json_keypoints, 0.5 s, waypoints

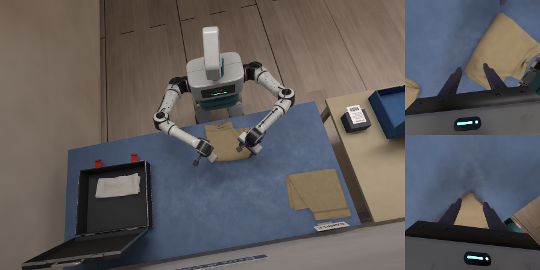R 505 -127 124, -12 2 -99, -80 -59 9, 66. L 516 89 124, -2 -12 -99, -80 -59 9, 66. Base. Camera 948 -62 1556, -38 -5 -92, 15 98 -12
{"right": {"points": [519.5, -129.1, 242.8, 538.9, -101.6, 119.9, 470.1, -152.6, 127.7]}, "left": {"points": [518.0, 103.4, 243.3, 481.1, 63.3, 128.0, 550.1, 114.7, 120.4]}, "base": [0.0, 0.0, 0.000]}

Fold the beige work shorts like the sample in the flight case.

{"right": {"points": [514.2, -106.8, 195.8, 536.9, -88.9, 71.6, 452.1, -95.2, 85.0]}, "left": {"points": [521.8, 118.2, 196.0, 461.9, 97.5, 85.3, 546.9, 104.1, 71.8]}}
